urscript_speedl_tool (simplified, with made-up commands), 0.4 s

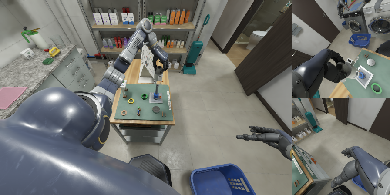R 426 425 127, -39 80 45, 90 23 37, 96, tips 15 -12 123, 21 106 124, 4 106 125, -13 107 122, -28 104 102. L 82 396 515, 0 100 -1, -89 0 45, 26, tips 15 -24 124, 25 -64 125, 5 -65 125, -10 -43 56, -22 -42 51. Head 32 53. Camera 726, -1 80 60, 100 1 0

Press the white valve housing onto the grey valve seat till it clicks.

right: speedl(in_tool([0.000, 0.000, 0.000, 0.00, 0.00, 0.00]), a=5)
right: rq_move(0)
right: set_thumb([0.000, 0.000, 0.000])
right: set_index([0.000, 0.000, 0.000])
right: set_middle([0.000, 0.000, 0.000])
right: set_ring([0.000, 0.000, 0.000])
right: set_little([0.000, 0.000, 0.000])
left: speedl(in_tool([-0.002, 0.000, 0.134, -0.01, -0.01, 0.39]), a=5)
left: rq_move(226)
left: set_thumb([0.000, 0.000, 0.000])
left: set_index([0.000, 0.000, 0.000])
left: set_middle([0.000, 0.000, 0.000])
left: set_ring([0.000, 0.000, 0.000])
left: set_little([0.000, 0.000, 0.000])
set_head([0.00, 0.00])
